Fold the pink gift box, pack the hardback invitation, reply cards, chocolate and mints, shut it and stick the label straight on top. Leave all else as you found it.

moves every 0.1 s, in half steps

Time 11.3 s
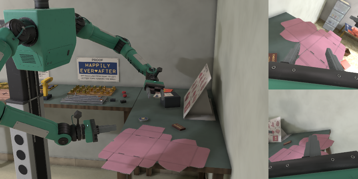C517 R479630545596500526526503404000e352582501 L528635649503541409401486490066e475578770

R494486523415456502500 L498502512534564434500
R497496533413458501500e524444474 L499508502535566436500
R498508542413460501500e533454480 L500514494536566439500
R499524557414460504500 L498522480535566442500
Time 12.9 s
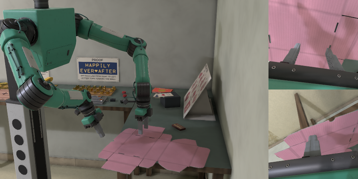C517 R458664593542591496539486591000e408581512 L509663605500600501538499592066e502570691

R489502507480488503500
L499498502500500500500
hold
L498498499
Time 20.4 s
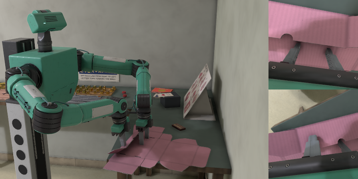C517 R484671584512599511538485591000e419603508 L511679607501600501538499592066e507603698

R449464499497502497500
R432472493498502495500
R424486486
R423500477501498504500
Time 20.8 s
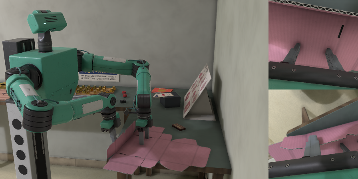C517 R472666582515598509539486591000e410600502 L511679607501600501538499592066e507603698

R429506473503498510500
R430510469506498513500
R435510469506498513500
R457508478503498510500
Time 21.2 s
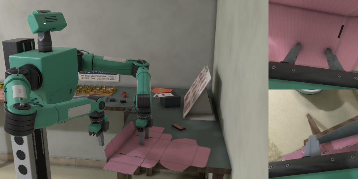C517 R457667575508599513538485591000e397601496 L511679607501600501538499592066e507603698

hold
R499500502
hold
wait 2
R502500501
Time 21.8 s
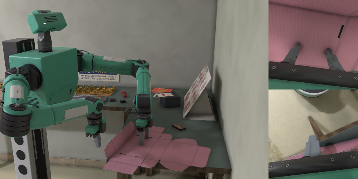C517 R455668574506599513538486591000e395601496 L511679607501600501538499592066e507603698

hold
R502500501
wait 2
R539514480505498498500
R578528460510496497500e506510502
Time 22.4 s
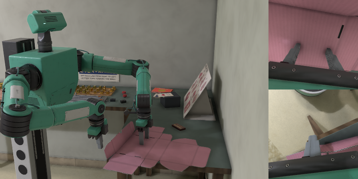C517 R460670571507599515537483591000e395601496 L511679607501600501538499592066e507603698

R597528458508498496500e525508509
R597518477e550506520
R595522502
R589512529
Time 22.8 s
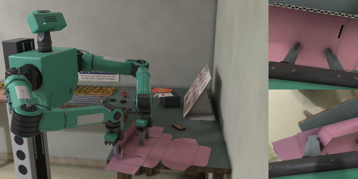C517 R479673568507598518536481591000e403603499 L511679607501600501538499593067e507603698

R570512554
R545508565
R518502570
R498500567
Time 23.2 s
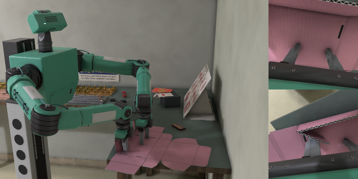C517 R487675581507598518536481591000e417605507 L511679607501600501538499593067e507603698

R485500554
R479500535
R486500516
R495494502
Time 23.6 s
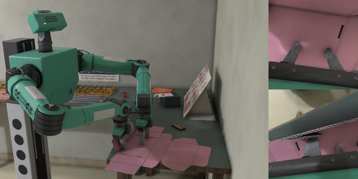C517 R484675587508598517536481591000e420606509 L511679607502600501538499593067e507603698

R509464480
R521432459499500502500
R528420440492500504500e493446489
R533428431485500505540
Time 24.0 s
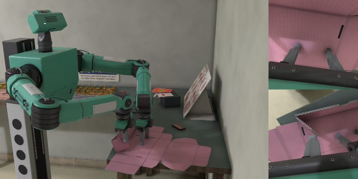C517 R488662577506599514537484592000e418600507 L511679607502600501538499593067e507603698

R544460424485500507540
R554494424489500507540
R566520421490500503540
R570532427493500502530
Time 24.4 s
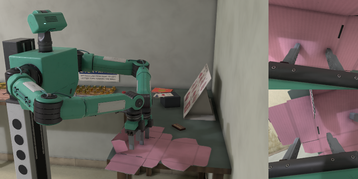C517 R500661561503600507537493593077e420596508 L511679607501600501538499593067e507603698

R573546437
R571552449
R547538470498500499500
hold
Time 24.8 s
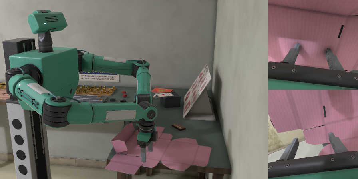C517 R512669552502600506537494593078e426600513 L511679607501600501538499593067e507603698

R502502501
hold
R503504503
R509524503498498499500
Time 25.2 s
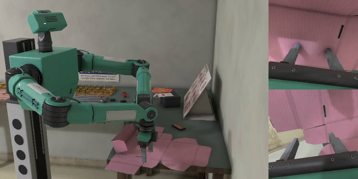C517 R512670552502600505537494593078e426600513 L511679607502600501538499593067e507603698

R515544505498494499500
R513546507
R508530507
R504514512
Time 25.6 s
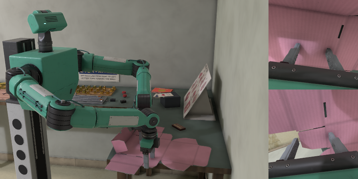C517 R514678553502600505535495594078e429604516 L511679607501600501538499593067e507603698

R505504515
R504496512
R503492510
R503488510
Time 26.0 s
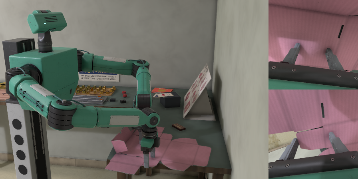C517 R515677554502600504535496594079e430604517 L511679607501600501538499593067e507603698

R503484510
R503480510
R504476512
R505474515
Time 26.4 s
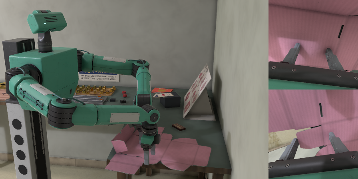C517 R515673555502600504535496594080e430603516 L511679607501600501538499593067e507603698

R507474517
R508472520
R508470524
R511470529
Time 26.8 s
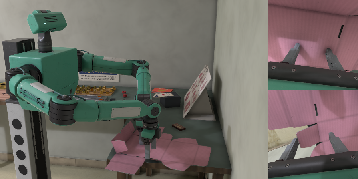C517 R516668557502600503535496594079e431600517 L511679607502600501538499593067e507603698

R511474534
R513476541
R516482546505500498460e522490521
R511498542515500495460
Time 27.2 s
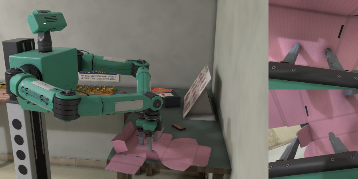C517 R518661564502600504535495593067e435597520 L511679607502600501538499593067e507603698

R506518538524498492460
R506538542529498491474
R514526550527500490500
R516530550524500492500
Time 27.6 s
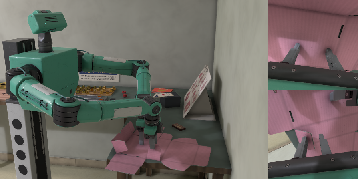C517 R521667573508597522534477591030e434603520 L511679607501600501538499592067e507603698

R515538541520500492500
R508536524512500496500
R502528511
R501516504
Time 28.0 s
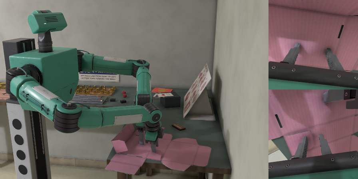C517 R522674578511595529533469589030e434609521 L511679607501600501538499592067e507603698

R500502500
R503472491
R504444482
R499424485496500501500
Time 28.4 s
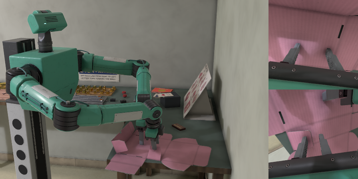C517 R523667575511595529533469589030e433607520 L511679607501600501538499592067e507603698

R487420493493500502500
R460446511485500505500
R432484525480500508514 L497520503497502503511
R422524530478500509500 L511492510497498503500
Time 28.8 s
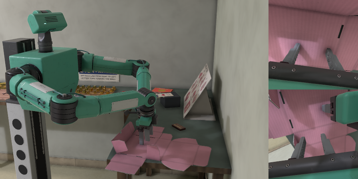C517 R513659578507598518534481592044e432599518 L511678607501600501538499592077e507603698

R428550530478500509526 L531464519497494503500
R446568528478500509500 L559458531495494502500
R462572525478500507500e528512529 L571470540494498500500
R478564515483500507500 L583486548494500500500
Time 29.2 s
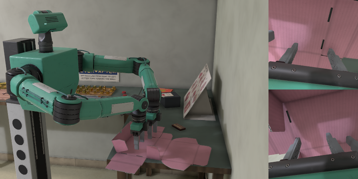C517 R503673583501600502535497594066e434601520 L523672614500600498535502594078e508601705

R491550507 L585490547496500501500
R497538501497500501500 L585492547495500502500
R498530499 L578494542
R498520499 L549496530
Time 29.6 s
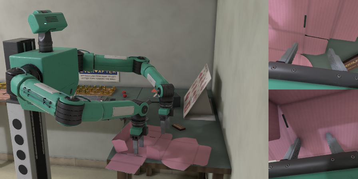C517 R503678583501600500535500594066e436603522 L540671623498600495535505593078e508601712

L519500511
hold
hold
hold
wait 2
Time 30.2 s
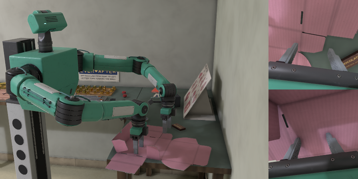C517 R503678583501600500535500594066e436603522 L541671624498600495535505593078e508601712

L499500496
hold
hold
hold
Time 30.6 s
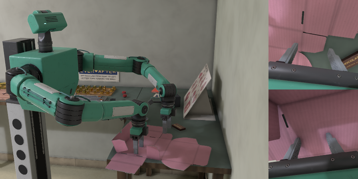C517 R503678583501600500535500594066e436603522 L541671623498600495535505593078e508601712

L497524503500498500500
L493546502
L494548500500498500500
L496530492
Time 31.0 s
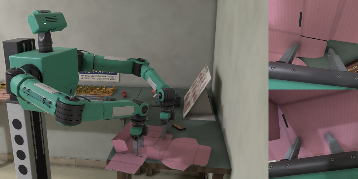C517 R503678583500600500535500594066e436603522 L540678623498600495534505594078e508604711

L496514488
L493510483
L493506483
L493502485
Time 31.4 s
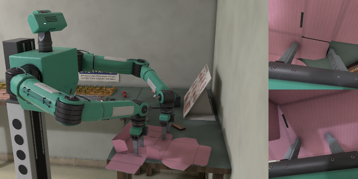C517 R503678583501600500535500594066e436603522 L540679622499600497534503594079e508605709

L495496490
L496490492
L495482490
L495476490497500503500
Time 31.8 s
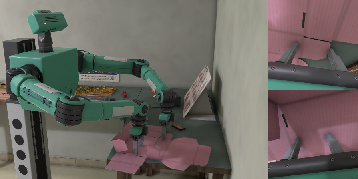C517 R503678583500600500535500594066e436603522 L540677622499600496534504594079e508604709

L493472485499502510500
L491472482502502518500
L490472480505502521500
L490472475507502524500
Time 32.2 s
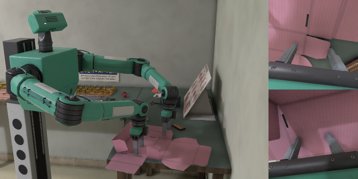C517 R503678583501600500535500594066e436603522 L539672620489599499534504594080e508602705

L487472470507502528500
L485474465508502532500
L481478457509504535500
L479484450505504534460
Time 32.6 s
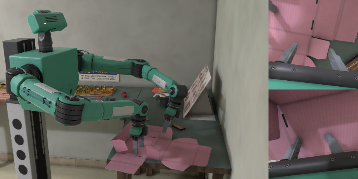C517 R503678583501600500536500593065e436603522 L538665616469595508533503594081e507602690

L475496455491504526460
L473514461474502519460
L469542455468502514476
L469562449470500513500
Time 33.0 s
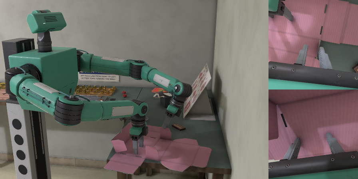C517 R502678583501600500536500593066e436603522 L535660607459591500534516593027e505602684

L472578454476500513500
L482582473481498512500
L491538478
L493524489493500502500
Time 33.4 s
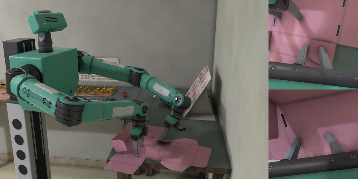C517 R503678583500600500536500593066e436603522 L531673600452587487532530590030e503612682

L496514494
L499504502502500501506
L500486513516502503500
L502472530531504509500
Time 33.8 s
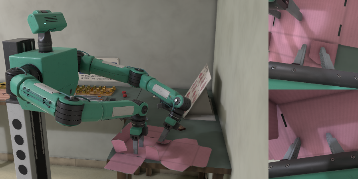C517 R503678583500600500536500593066e436603522 L531674600451587491533528590036e503612679

L510476556537504509500
L514490575538504507500
L518502568533504508500
L516504544525502507464
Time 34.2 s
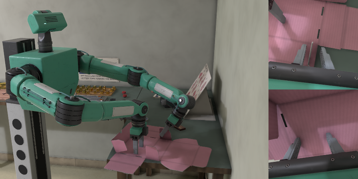C517 R503678583500600500536500593066e436603522 L534671613446583514534506594036e501609673

L509502522515500505500
hold
hold
hold
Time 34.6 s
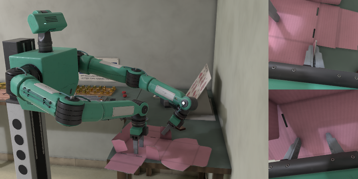C517 R503678583501600500535500594065e436603522 L535671615444581519534501594003e499609668

hold
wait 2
L496500505498502487500
L492500506492504474500
L489500507489504466500e534476597
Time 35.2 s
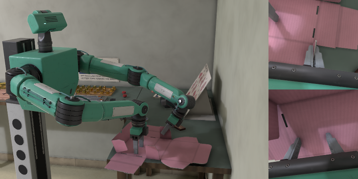C517 R503678583501600500535500594065e436603522 L534671615452586518536500593002e503607677

L487502508487502466500e525476592
L485502507486502461500e520476588
L482504509484500461500e516482582
L480508508484500461500e510484574
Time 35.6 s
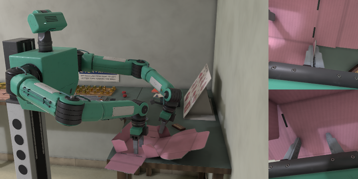C517 R503678583501600500535500594065e436603522 L532670616477597509536500593002e507602696

L480510508484502461500
L480514508484502461500
L480516508486500461500
L481520506485500463500
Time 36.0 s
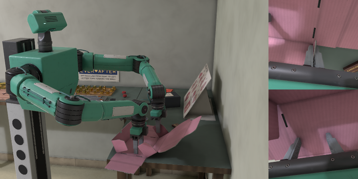C517 R503678584501600500535500594065e436603522 L530670617504600498537500593002e508598709

L481522506485502463500
L481526506485502465500
L483530507487500466500
L483532505487500466500
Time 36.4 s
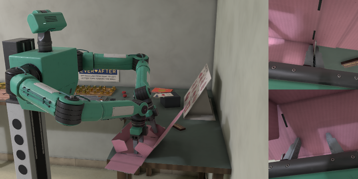C517 R503678584501600500535500594065e436603522 L527671618537592485536500593002e508598716

L485536505486500468500
L488538504486502468500
L490538503486502468500
R496506501 L496542501488500473500
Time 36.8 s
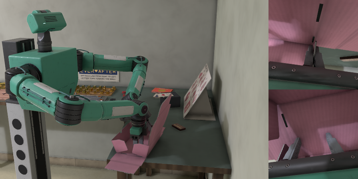C517 R503678584501600500535500594065e436603522 L525673619562575476537499593003e507603719

R493466502 L498546499494500487500
R485428499502502501460 L501544498
R479406488503504497460 L498530499
R467420474504504495460 L497528501
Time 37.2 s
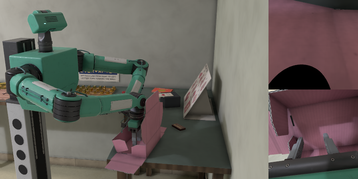C517 R500666583501600501536499593041e433597519 L525677619568569474536499593003e507607719

R458442449505502491460
R456462432508500490500
R456480419513500492500
R464496415518500496500
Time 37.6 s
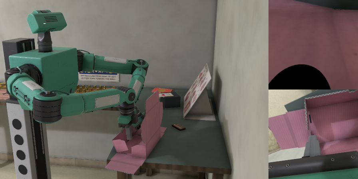C517 R491657570508599507536491593000e417594506 L525677619568569474536499593002e507607719

R470506411522498497500
R473514408524498498500
R473520408522500497500e413518465
R474530417523500495500e417516471
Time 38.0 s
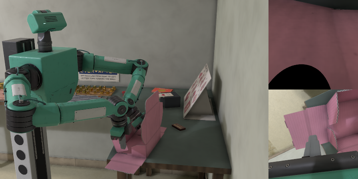C517 R485660551510597523535475590000e397598496 L525677619568569474536499593002e506607719

R476542424526500492500
R477554428529500491500
R478560429529500489500
R483554441525500490500
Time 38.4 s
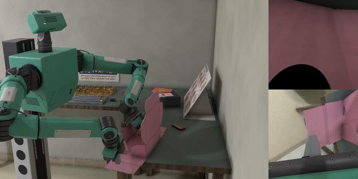C517 R480670536516590541533456583000e382604493 L525677619568569474536499593002e507607719

R490530467
hold
hold
R501500503500500500500
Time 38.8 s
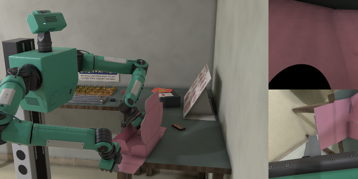C517 R478674531519587546532450581000e379606492 L525677619568569474536499593002e507607719

hold
hold
R480488538488500504500
R462478571478500509500
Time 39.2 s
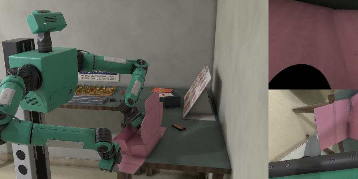C517 R477673533518588545532452582000e378606492 L525677619568569474536499593002e506607719

R452470589471500511500
R454472588473500512500
R457476591477500511500e537476504
R465482594482500509500e546486508
